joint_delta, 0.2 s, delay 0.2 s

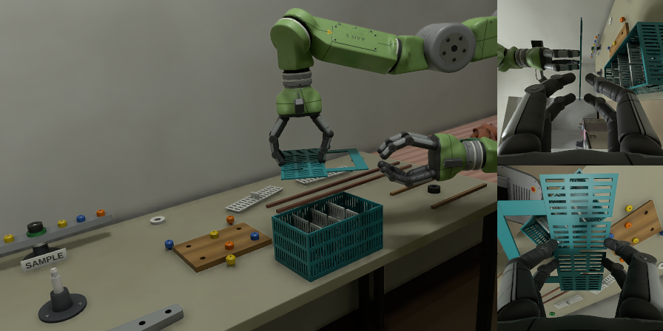R joints -27 40 29 37 128 137 137, 601 64 224, 0 -1 -100, 95 32 0, 69, tips 18 -41 147, 18 44 147, -18 44 147, -18 -44 147. L joints -65 -45 60 64 59 96 -108, 431 34 210, 97 26 0, 0 0 -100, 14, tips 18 15 147, 18 -15 147, -18 -15 146, -18 15 146. Torso joints 808. Base. Camera 344 937 488, 38 -88 -29, -92 -37 -9

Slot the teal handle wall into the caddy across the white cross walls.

R486498497510496508540485t500510499i500484499m500484499r500515499 L500500500500500499500501t500500500i500500500m500501500r500500500 B500500500
